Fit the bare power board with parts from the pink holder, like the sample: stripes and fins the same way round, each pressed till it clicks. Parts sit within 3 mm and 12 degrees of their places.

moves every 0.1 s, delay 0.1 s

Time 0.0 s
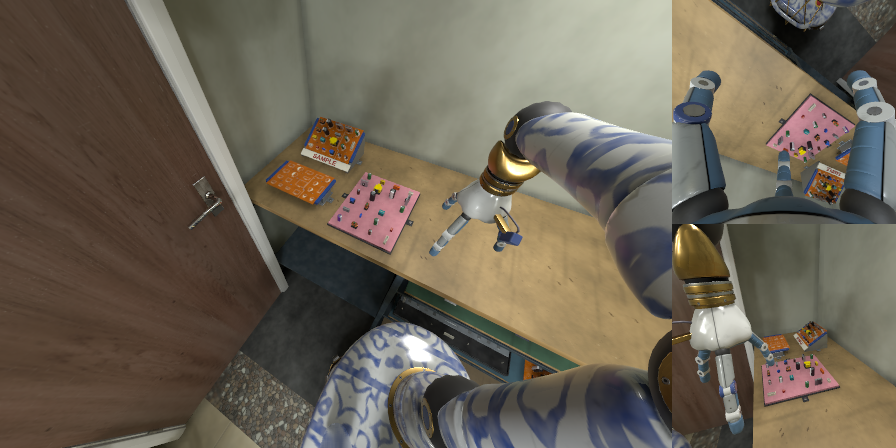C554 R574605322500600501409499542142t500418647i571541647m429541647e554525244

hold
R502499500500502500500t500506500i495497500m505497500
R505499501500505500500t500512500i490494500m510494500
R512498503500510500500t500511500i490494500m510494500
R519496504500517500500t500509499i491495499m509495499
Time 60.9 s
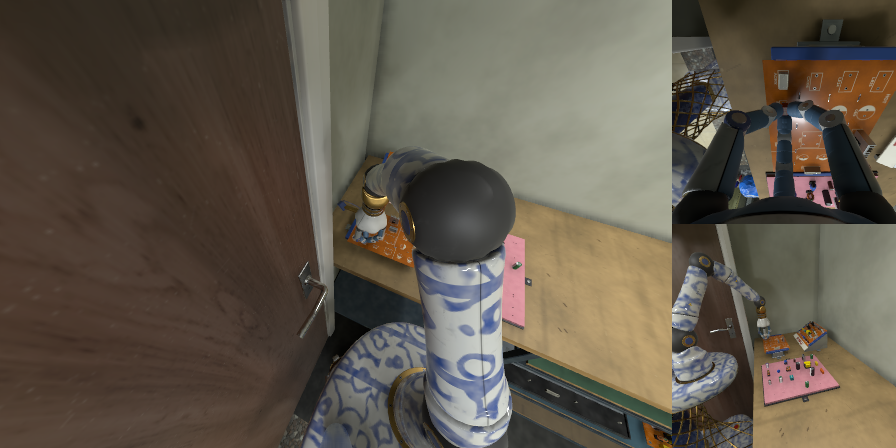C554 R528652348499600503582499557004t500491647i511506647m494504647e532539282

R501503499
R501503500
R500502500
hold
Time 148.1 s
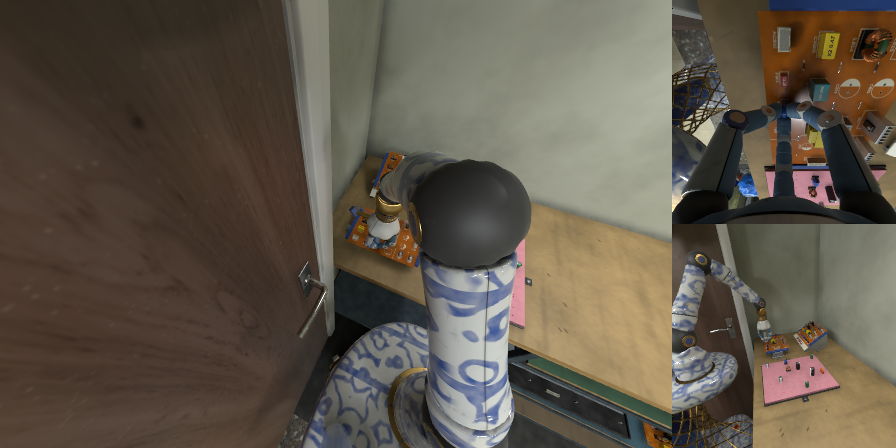C554 R537653344500600502582499557004t500490646i509505646m492505646e533538280

hold
R500501500t500515492i482488487m516490489
R500503500t500524484i471482475m527484477
R500505500t500530478i465479466m533481468
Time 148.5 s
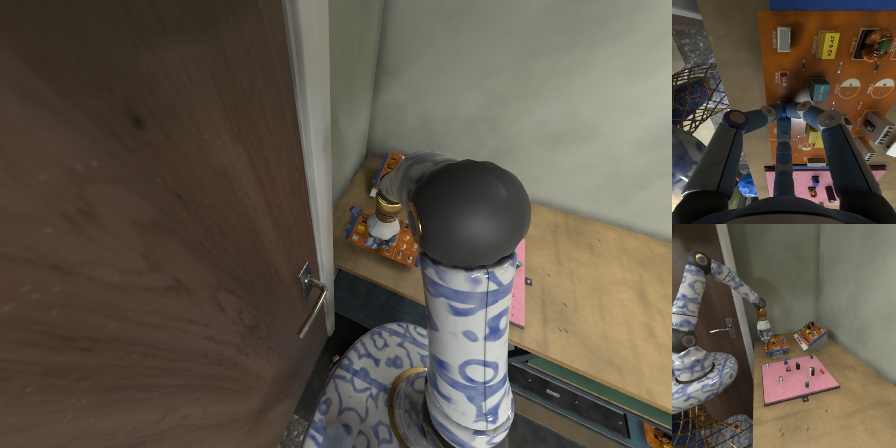C554 R537654344500600502582499557002t500491646i508505646m493504645e533538280

R500507500
R500508500m531481470
R500508500i467478467
Ri466480467m532481469
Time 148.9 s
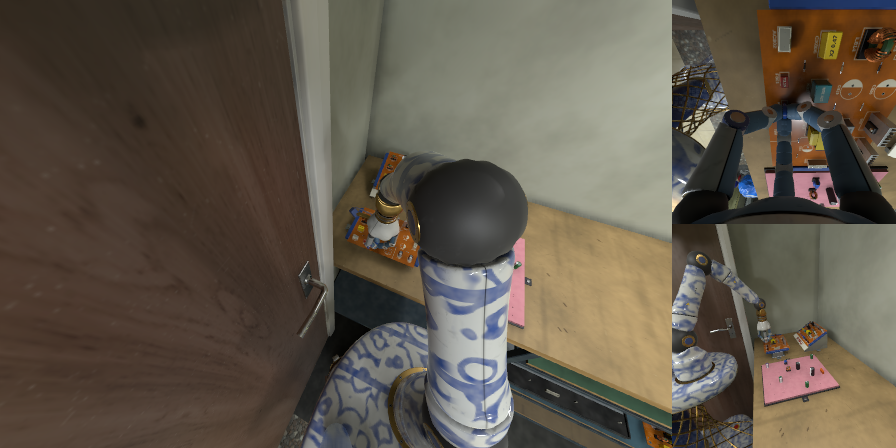C554 R537654344499600503582499557000t500492645i508505645m494504644e533538281

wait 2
R500504501t500515491i481488486m518489487
R500500501t500499500i500499500m500499500
Ri501500500m499500500
R500501500t500499500i501501500m499501500
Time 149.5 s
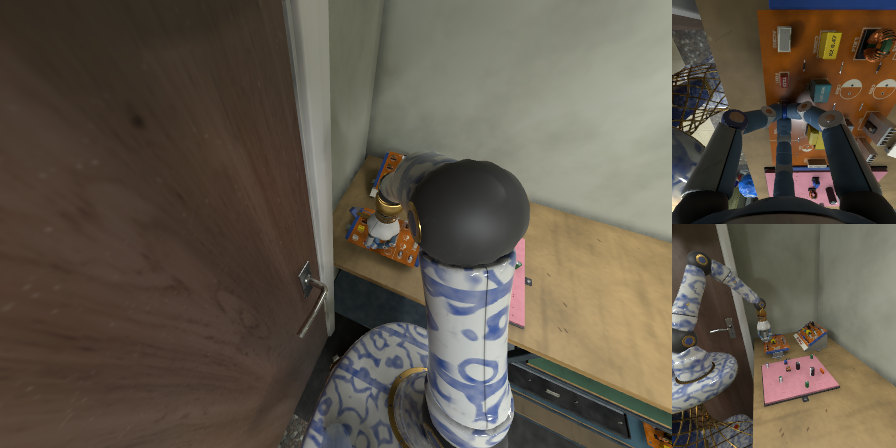C554 R537654344500600502582499557004t500490646i509506646m492504645e533538281

Rt500499499m499501499
Rt500498499i501501499m499501499
Rt500498499i502501499m498501499
R500499500t500498500m498501500
R500492500
R500486500t500498501i502500501m498501501
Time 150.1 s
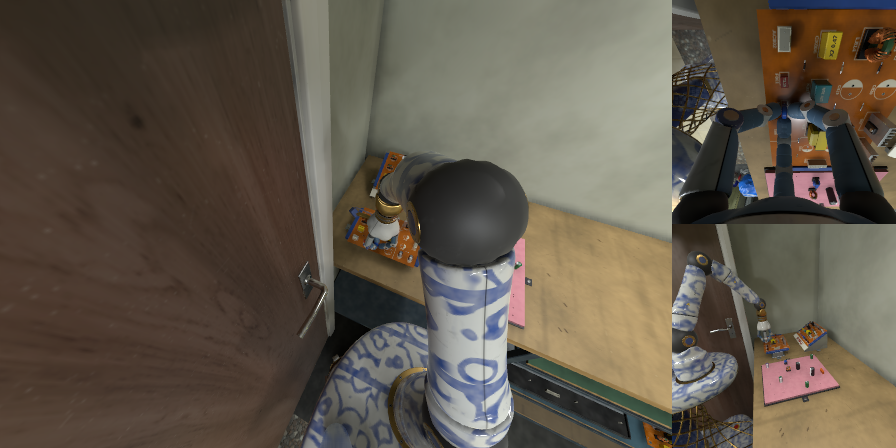C554 R537654344500600502582499557010t500487645i511508645m490506644e534537280

R500486500t500497501i502500501m497502502
R500489500t500497501
Rt500498501i502501501
Rm498501501
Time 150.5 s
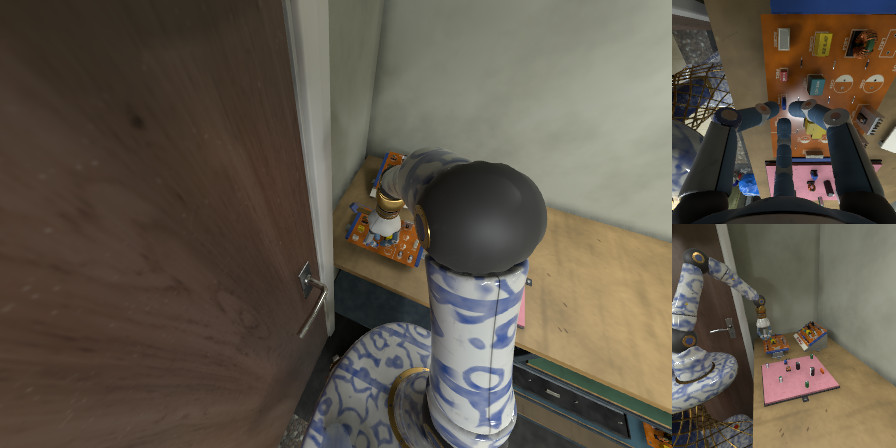C554 R537649344500600503582499557014t500485646i513508646m488508646e534536278

R500500500
hold
R501499500t500497500i503502500m497501500
R504496500
R508493499500501500500i502501500
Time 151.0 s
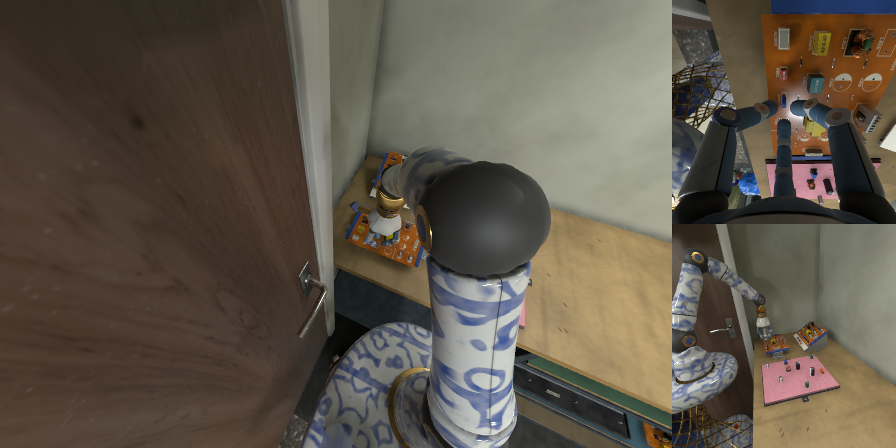C554 R537648344500600502582499557021t500482646i516509646m484509646e535536277

R519491497500503500500m499501500
R532491495500506500500
R546493494500510501500
R555495493499514501500
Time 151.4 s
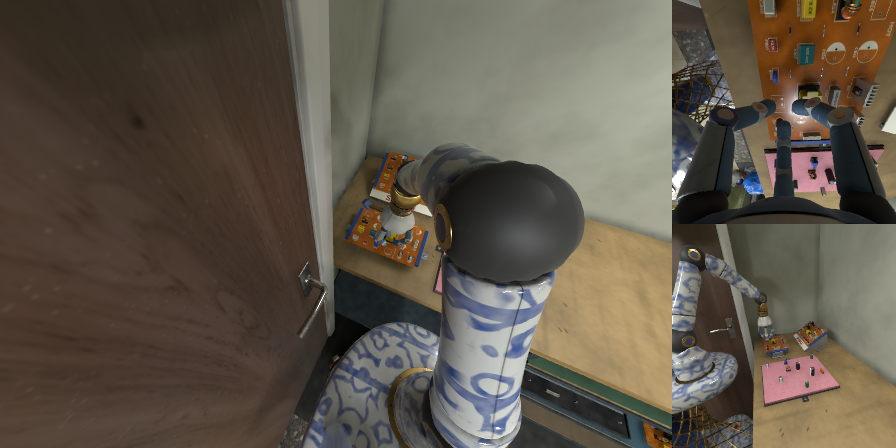C554 R547645343500600503585499552023t500481646i517510646m483510646e538534276

R560497492499516500500
R562498491499518499500
R563499491499519499500
R563500491499520500500
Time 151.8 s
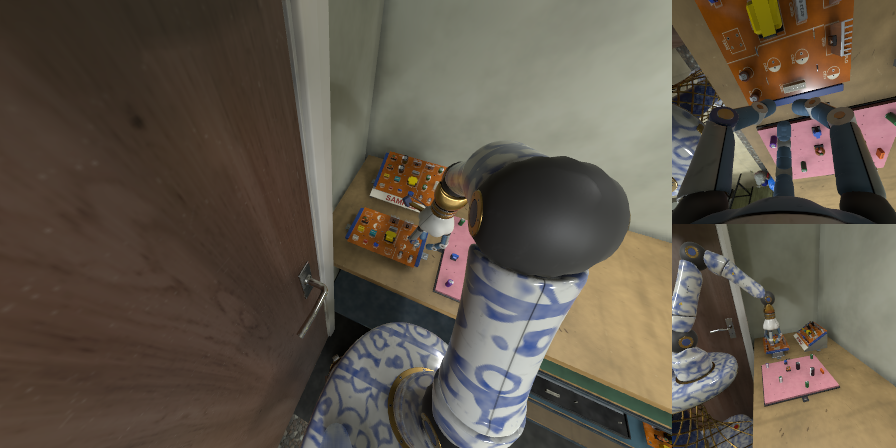C554 R572644340499600502595500530023t500481646i517510646m483510646e545533276

R563500492500521500500
R564500492500521499500
R563500492499520499500
R563500492499520500500
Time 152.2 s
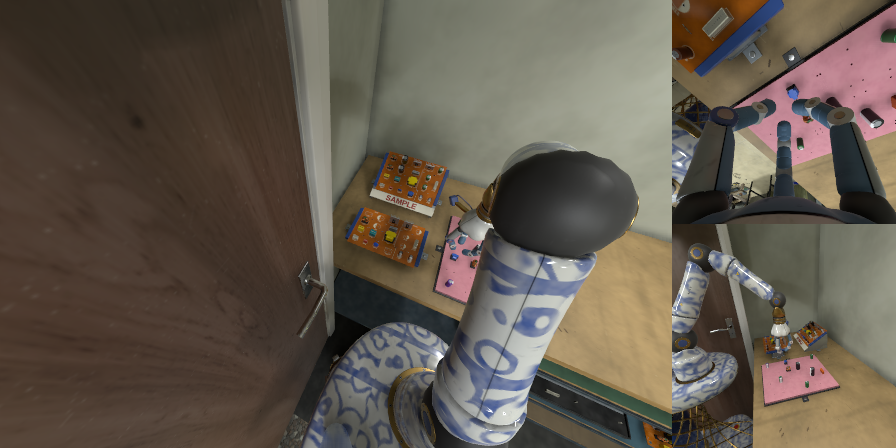C554 R603644336500600501600500497023t500481646i517510646m483510646e556538284

R563501491500520500500e524516521
R563502491500519499500
R562505492500517499500
R559509492500515499500
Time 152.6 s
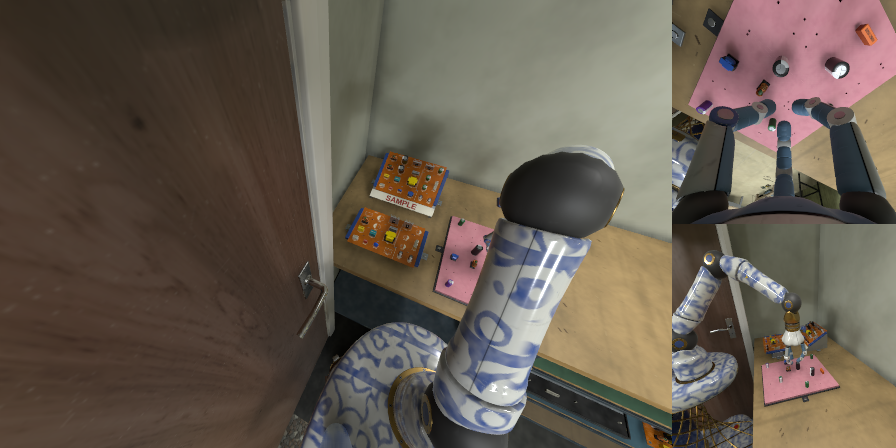C554 R629645332499600500595501470023t500481646i517510646m483510646e568546293

R549513493500512499500
R536515495500508499500
R520514498500504499500
R509511499
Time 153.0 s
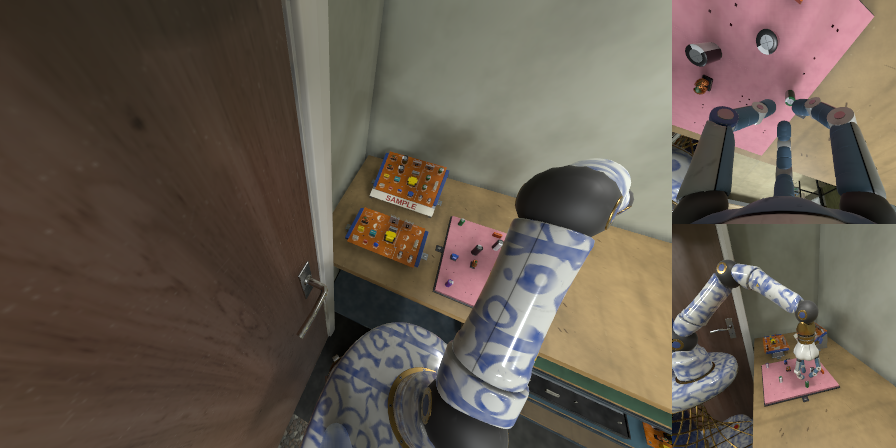C554 R645651330499600500591500458023t500481646i517510646m483510646e578554297

R502506500
hold
hold
hold
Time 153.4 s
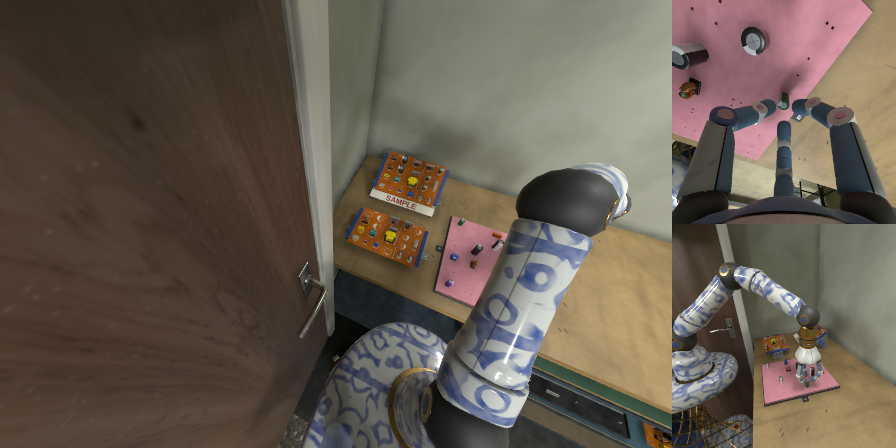C554 R646652330500600500591500458023t500481646i517510646m483510646e579555298

hold
R500500500
R500501500
R500505499500501500500
R500510499
R499514500
R499514500
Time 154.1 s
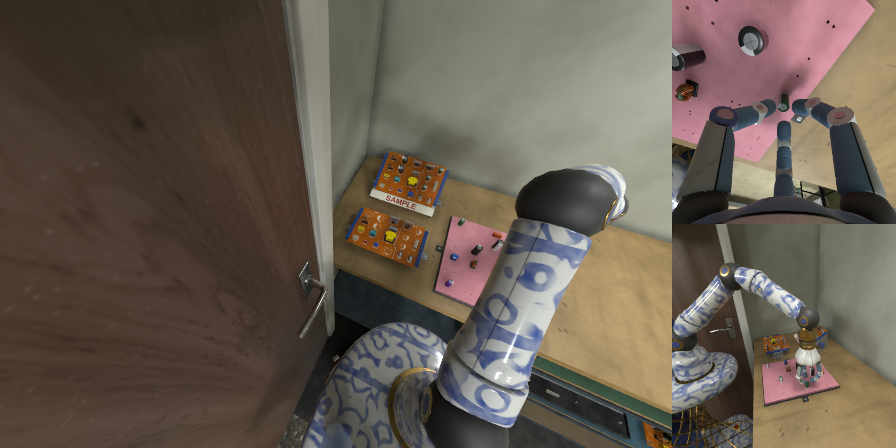C554 R646654330500600500590500457023t500481646i517510646m483510646e580555298

R500510500
R500505500
R500502500
hold
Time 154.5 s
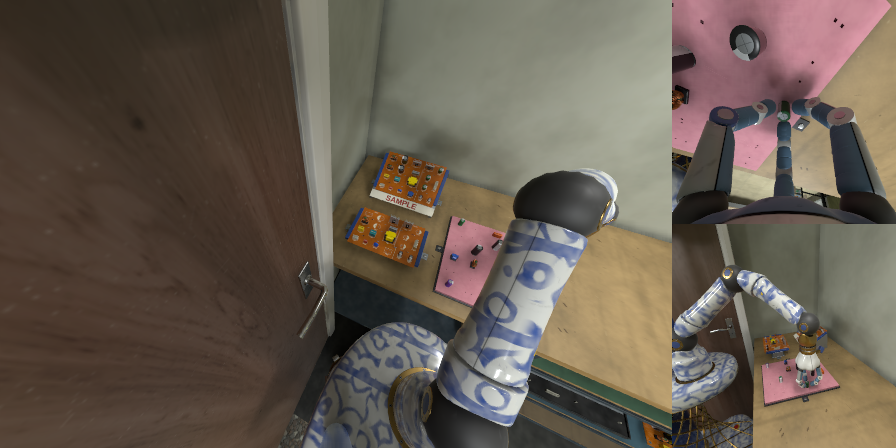C554 R646659330500600500590500457023t500481646i517510646m483510646e580557300

hold
hold
Rt500504500i496498500m504498500
hold
Rt500504500i496498500m504498500
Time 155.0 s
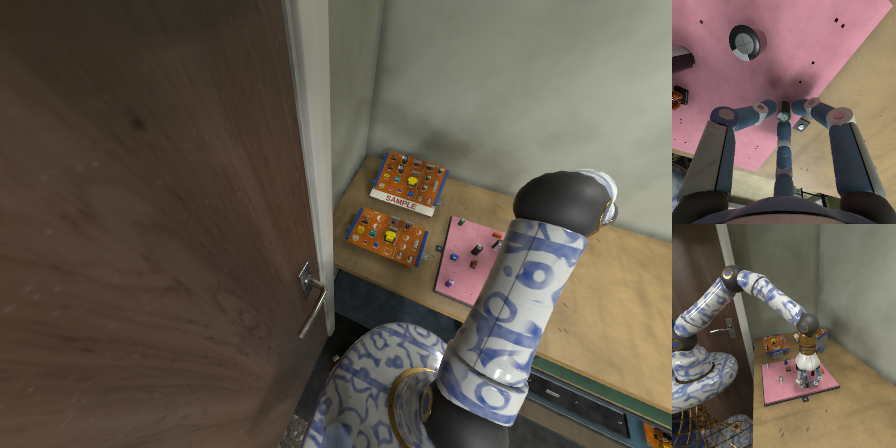C554 R646659330500600500590500457019t500483646i515509646m485509646e580557300

Rt500504500i496498500m504497500
Rt500504500i496498500m504497500
Rt500501500i499499499m501499499
Rt500503498i495497497m506497497
Rt500507496i491494494m510495494
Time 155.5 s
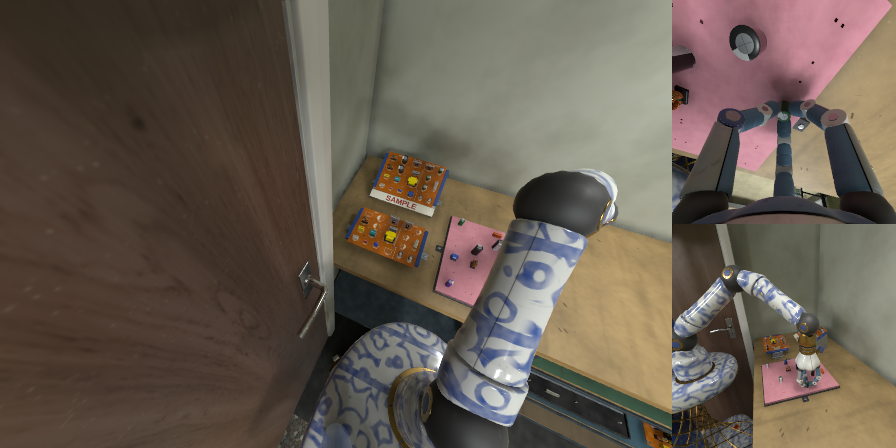C554 R646659330500600500590500457013t500485647i513507647m487507647e580557300

R500497500
R500492500i491495495m509495495
R498485501500497500500m508495495
R493477502500492500500
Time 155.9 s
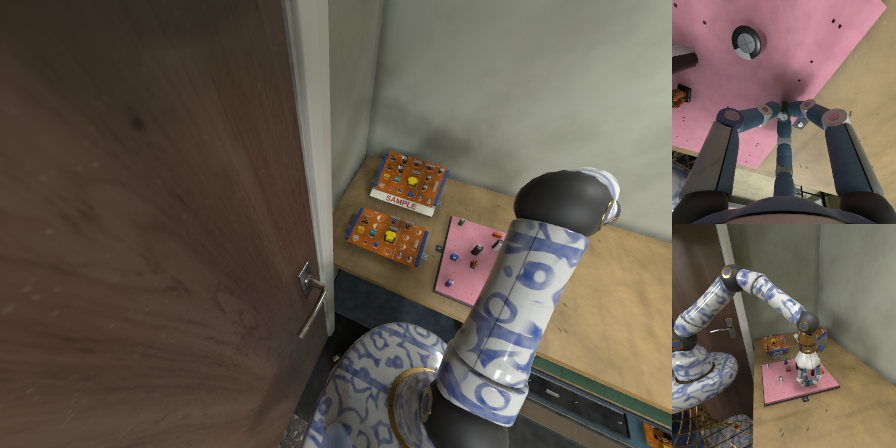C554 R646656330500600500591500459011t500486646i512507646m489507646e580556299

R484476506500483500500
R475479510500472500500
R469485512500464501500
R467490512500460501500
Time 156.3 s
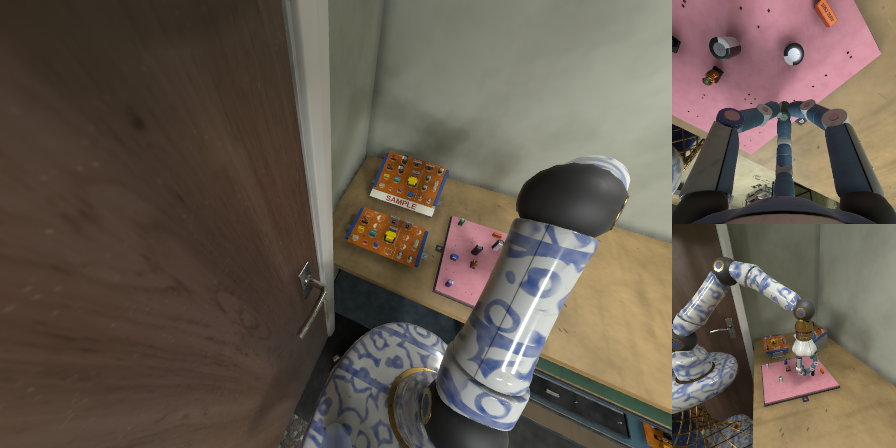C554 R636647334500600500600500494011t500486646i512507646m488507646e574548294

R468494512500458500500
R468496512500458500500
R470497512500458501500
R472498511500459501500e491494494
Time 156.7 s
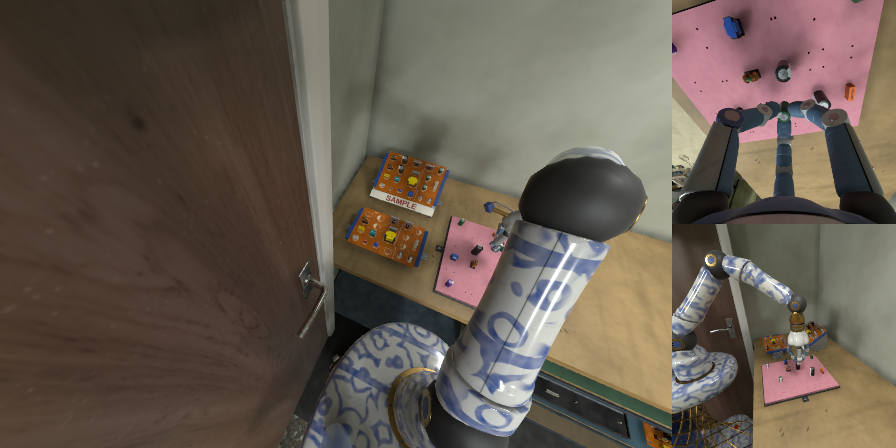C554 R623645339500600500585500552011t500486646i512507646m488507646e570544290

R472499511500458501500
R472499511500459501500
R473499510500459501500
R473500510500458500500
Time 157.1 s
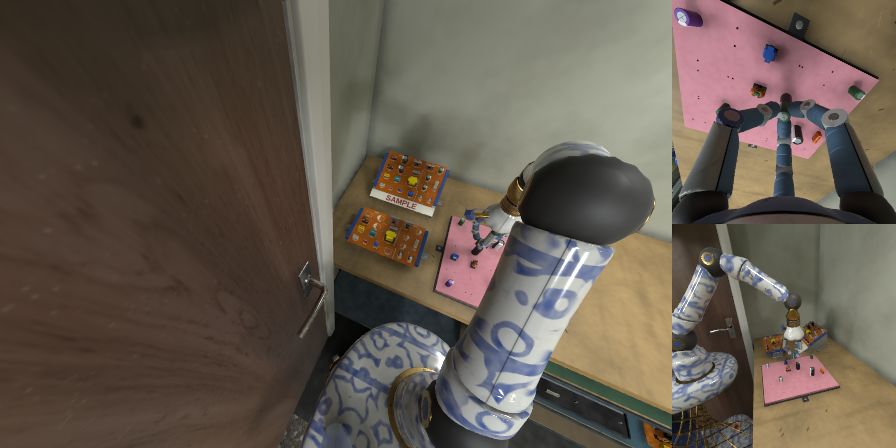C554 R612645343500600500548500588011t500486646i512507646m488507646e567542288

R472499511501458500500
R472499511501459501500
R471500511500459501500
R471500511500459501500
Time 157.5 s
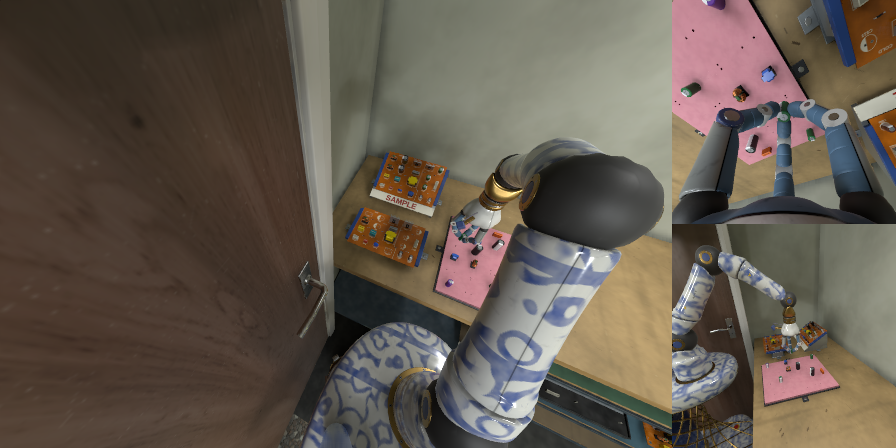C554 R601645347500600500489500599011t500486646i512507646m488507646e566540286

R469500512500458500500
R468500513500458500500
R466501513500460500500
R465502513500462501500
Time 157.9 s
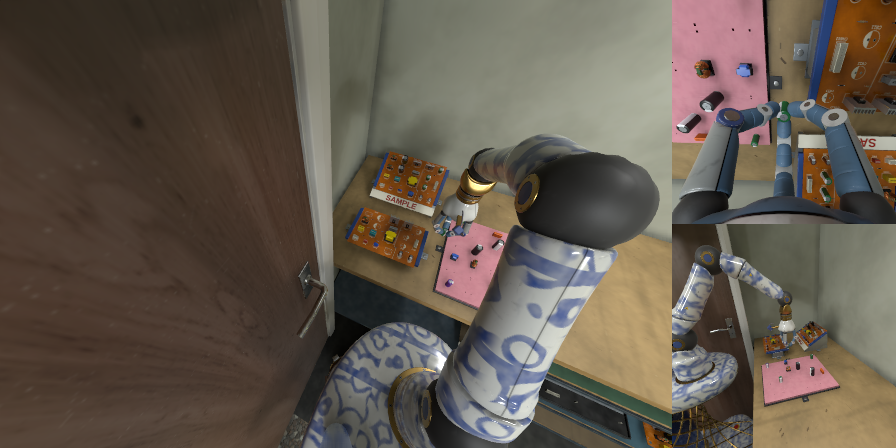C554 R587645352500600500434500575011t500486646i512507646m488507646e564540286

R468504512500469501500
R474507511501479501500
R482508508501489500500
R492508506500495500500
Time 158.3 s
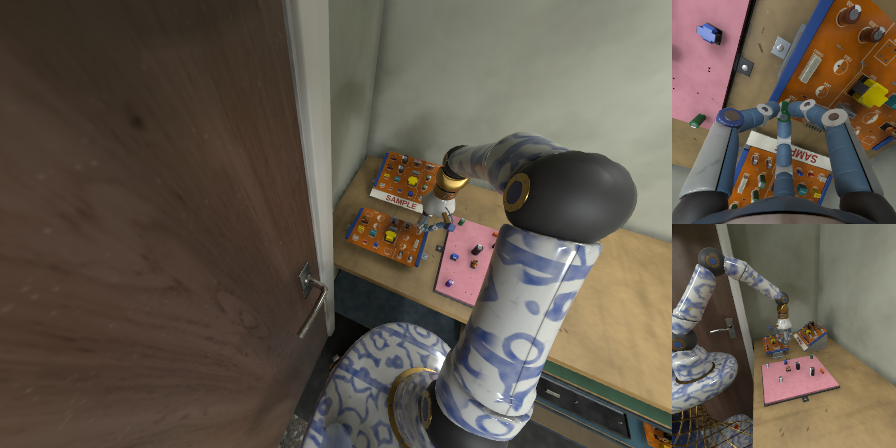C554 R575647357499600500410499544011t500486646i512507646m488507646e563541288

R498506504
R500504502
R500502500
hold
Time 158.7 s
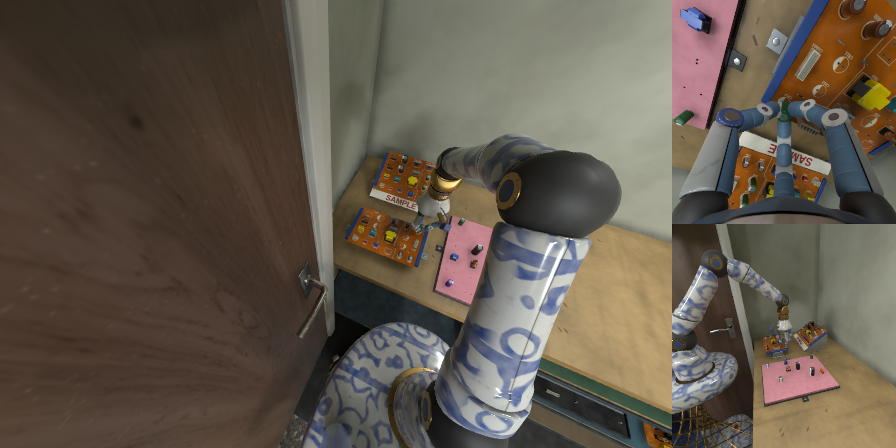C554 R573650358500600500409500542011t500486646i512507646m488507646e562542290

hold
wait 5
R500501500500501500500
R501502500
R501502500500501500500
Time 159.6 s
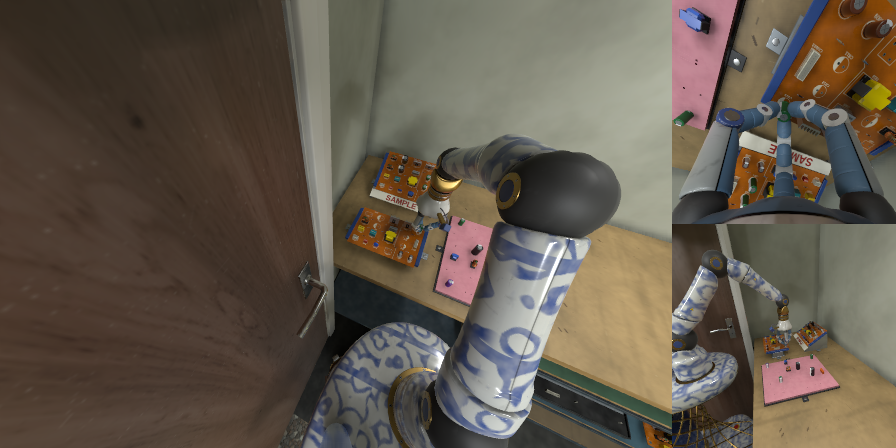C554 R573650358500600500409500542011t500486646i512507646m488507646e562542290

R501501500500501500500
R500502501
R500503502
R500503501
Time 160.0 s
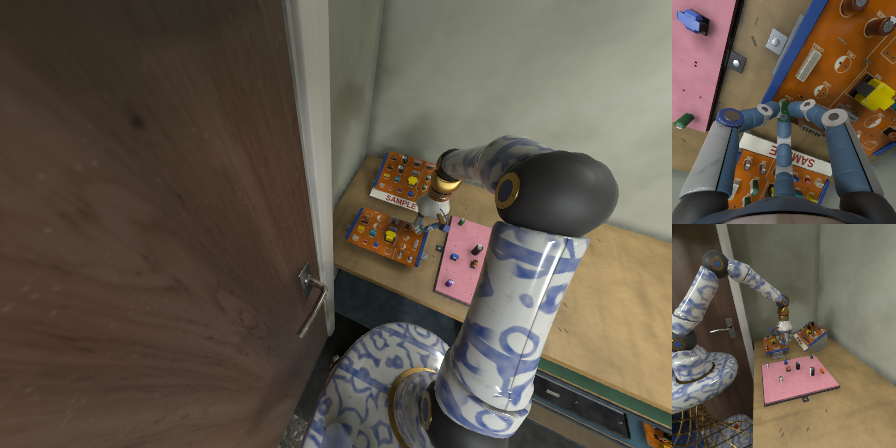C554 R574651358500600500410500544011t500486646i512507646m488507646e562543291

R500502500i492496496m507495496
hold
hold
hold
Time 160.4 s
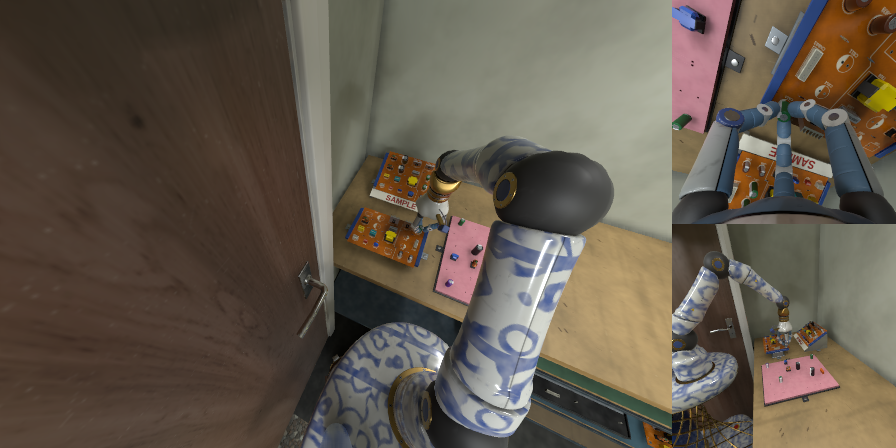C554 R574652359500600500410500544011t500486646i512507646m488507646e563543291

R500501500t500514492i483490489m517490490
R500502500t500524484i471483477m528484478
R500504500t500529479i466480469m534480469
R500506500i466480469
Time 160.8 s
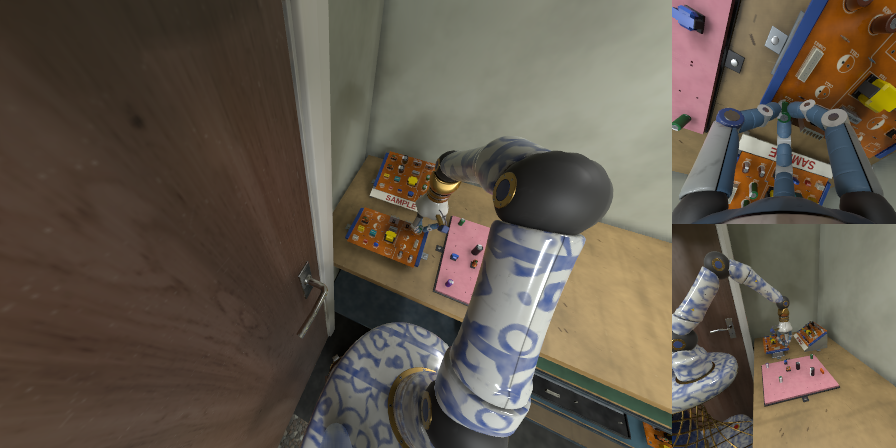C554 R574652359500600500410500544009t500488645i511507645m489507645e563544292

R500507500
R500507500t500527481
R500507500
hold
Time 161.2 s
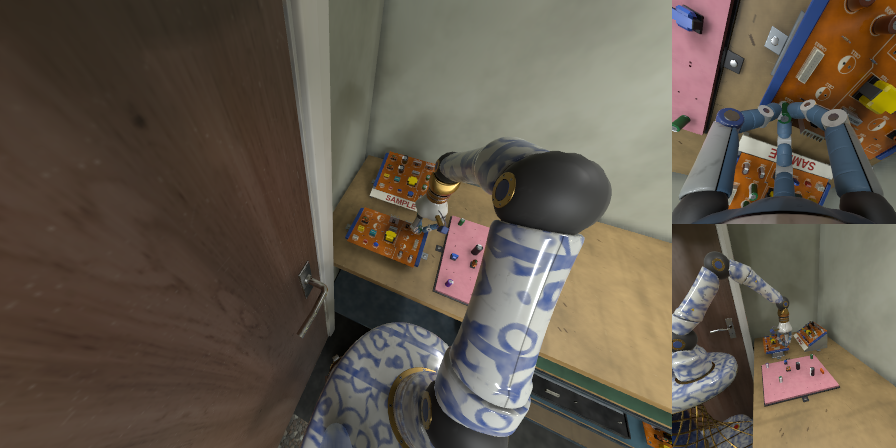C554 R574653359500600500410500544009t500488644i511507645m489507645e563544292

hold
R500504500t500514492i481489488m519489488
R500501500t500501500i499500500m501500500
R500501500t500499500i501500500m499500500e496500501
R500501500t500499500i501501500m499501500
Rt500499499i501500499m499501499
